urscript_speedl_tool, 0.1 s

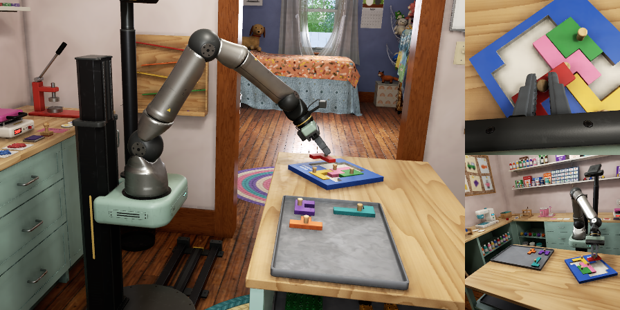R 340 444 1622, 63 77 -8, -13 0 -99, 13. Base. Camera 524, 1 28 96, 100 -3 0

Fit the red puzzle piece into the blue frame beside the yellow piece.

speedl(in_tool([0.004, -0.024, 0.008, 0.00, 0.00, 0.00]), a=5)
rq_move(255)
set_base([0.000, 0.000, 0.00])
